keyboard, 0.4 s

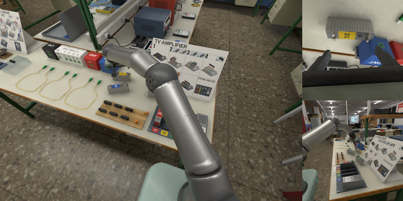R -206 567 684, -6 85 53, -99 0 -11, 109. Camera 677, 0 81 59, 100 0 0

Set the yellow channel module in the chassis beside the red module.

> f32
